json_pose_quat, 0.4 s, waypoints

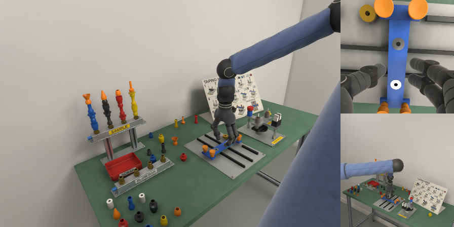R 730 -263 916, 1 0 -100, -97 -23 -1, 39, tips 0 -31 176, 15 30 178, -15 30 178. Base. Camera 40 272 1495, 84 -32 -44, -39 -92 -7
{"arm": {"position": [0.730, -0.263, 0.916], "rotation": [0.003, -0.784, 0.620, -0.002], "gripper": 0.039, "thumb": [0.000, -0.031, 0.176], "index": [0.015, 0.030, 0.178], "middle": [-0.015, 0.030, 0.178]}, "base": [0.000, 0.000, 0.000]}

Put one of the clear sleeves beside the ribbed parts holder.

{"arm": {"position": [0.739, -0.379, 1.006], "rotation": [0.001, -0.784, 0.620, -0.001], "gripper": 0.042, "thumb": [0.000, -0.033, 0.176], "index": [0.015, 0.031, 0.178], "middle": [-0.015, 0.031, 0.178]}}
